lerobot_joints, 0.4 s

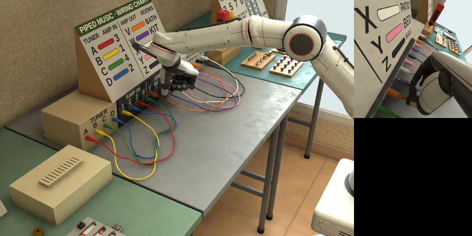R joints -8 41 67 -65 86 90, 791 -35 43, 19 0 -98, 0 -100 0, 0, tips 24 55 155, 27 75 158, 9 62 105, -14 57 94, -31 56 85. Torso joints 317. Base. Camera 29 1136 800, 45 -72 -52, -85 -53 0
{"j1.pos": -8.4, "j2.pos": 41.5, "j3.pos": 66.5, "j4.pos": -65.3, "j5.pos": 85.8, "j6.pos": 90.1, "grip.pos": 0, "thumb_x.pos": 24.1, "thumb_y.pos": 55.1, "thumb_z.pos": 155.4, "index_x.pos": 26.6, "index_y.pos": 75.1, "index_z.pos": 157.7, "middle_x.pos": 9.1, "middle_y.pos": 61.7, "middle_z.pos": 105.1, "ring_x.pos": -13.7, "ring_y.pos": 56.7, "ring_z.pos": 94.1, "little_x.pos": -30.5, "little_y.pos": 55.7, "little_z.pos": 84.9, "t1.pos": 316.7, "forward.pos": 0.0, "left.pos": 0.0, "turn_left.pos": 0.0}

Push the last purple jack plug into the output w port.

{"j1.pos": -8.3, "j2.pos": 43.2, "j3.pos": 63.2, "j4.pos": -65.6, "j5.pos": 87.3, "j6.pos": 88.4, "grip.pos": 0, "thumb_x.pos": 25.1, "thumb_y.pos": 60.0, "thumb_z.pos": 152.6, "index_x.pos": 27.5, "index_y.pos": 70.1, "index_z.pos": 154.7, "middle_x.pos": 9.1, "middle_y.pos": 61.8, "middle_z.pos": 102.8, "ring_x.pos": -13.7, "ring_y.pos": 56.7, "ring_z.pos": 91.6, "little_x.pos": -29.5, "little_y.pos": 55.7, "little_z.pos": 82.4, "t1.pos": 316.7, "forward.pos": 0.0, "left.pos": 0.0, "turn_left.pos": 0.0}
